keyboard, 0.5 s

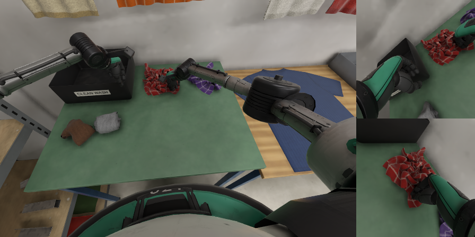R -30 547 571, 0 100 0, -50 0 87, 0, tips 14 46 125, 22 52 126, 4 47 126, -13 47 122, -28 49 109. L -238 403 471, -1 100 0, 10 0 -99, 23, tips 15 -28 125, 21 -66 125, 4 -66 125, -12 -67 121, -28 -69 109. Base. Head -9 54. Camera 1423, 0 82 57, 100 0 0

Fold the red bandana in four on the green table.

R> d1 r12 s1 L> d7 f2 w7 q2
